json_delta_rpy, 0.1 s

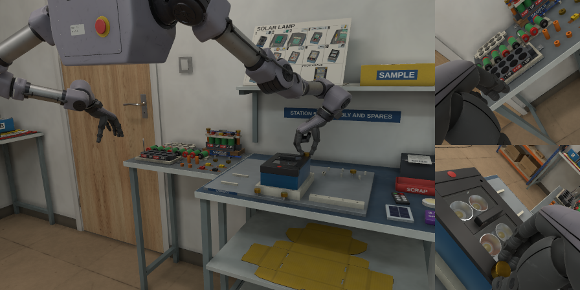R 524 -394 130, 1 0 -100, -32 95 0, 17, tips 15 31 125, 22 65 126, 5 62 126, -11 40 66, -27 37 59. L 275 360 179, 0 0 -100, -100 0 0, 96, tips 15 12 123, 26 -105 124, 5 -106 125, -16 -106 122, -40 -102 103. Base. Camera -676 -678 451, 85 47 -23, 48 -88 -3

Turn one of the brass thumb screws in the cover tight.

{"right": {"position": {"x": -0.1, "y": 0.2, "z": 0.4}, "rotation": {"roll": 0.1, "pitch": 0.0, "yaw": -7.4}, "grip": 0.02, "thumb": {"thumb_x": 0.0, "thumb_y": 2.3, "thumb_z": 0.2}, "index": {"index_x": -0.1, "index_y": -1.7, "index_z": -0.8}, "middle": {"middle_x": 0.0, "middle_y": 1.9, "middle_z": -0.9}}}
